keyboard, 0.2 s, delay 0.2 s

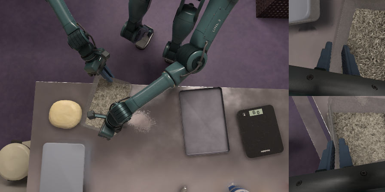R -155 928 176, 44 72 -53, -26 -46 -85, 10. L -184 929 -46, -47 82 -34, 25 49 84, 21. Camera 977, -1 99 11, 100 1 0

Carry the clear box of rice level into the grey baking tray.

R> d1 r15 s1 x2 L> d2 r14 x4
